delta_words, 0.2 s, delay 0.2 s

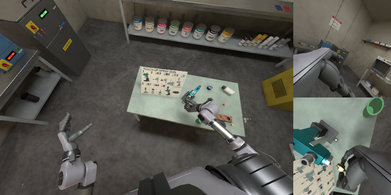R 315 770 271, -65 29 70, 19 96 -22, 9, tips 15 29 108, 22 60 110, 5 45 62, -12 43 56, -28 40 51. L -341 506 69, 25 36 90, 91 22 -34, 96, tips 15 12 123, 26 -105 124, 5 -106 125, -16 -106 122, -40 -102 103. Base. Head -18 69. Camera 958, 0 93 36, 100 0 0

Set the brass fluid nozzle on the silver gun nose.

R right 1 away 3 tipaway 2 tipright 2 close 9t501507498i499494497m500500501r500500500l500500500 L right 0 B500500500 E500500
